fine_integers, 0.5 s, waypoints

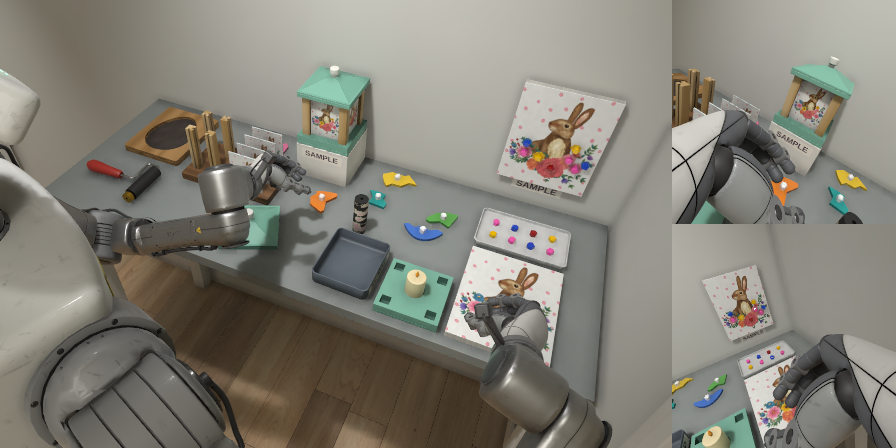R 571 -328 209, 25 70 -67, 94 -34 0, 30, tips 15 27 134, 25 74 135, 6 74 135, -11 74 131. L 611 141 173, 71 -37 -61, -44 -90 3, 34, tips 14 -25 135, 25 -76 135, 7 -76 135, -11 -44 72. Base. Camera 38 -484 892, 52 48 -71, 69 -72 3
57135,-32795,20891,-20561,-14409,-9154,3031,1474,2735,13413,2465,7365,13511,637,7406,13493,-1121,7416,13136,61090,14085,17336,25665,-5761,12582,3415,1434,-2519,13469,2549,-7554,13542,720,-7553,13545,-1090,-4377,7152,0,0,0

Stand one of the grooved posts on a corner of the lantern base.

57140,-32769,20906,-20579,-14420,-9145,3028,1434,2744,13413,2459,7329,13534,637,7363,13538,-1124,7409,13138,58115,34150,17647,27932,299,14302,3428,1404,-2533,13468,2577,-7630,13543,718,-7552,13549,-1089,-4389,7155,-3,-6,-4
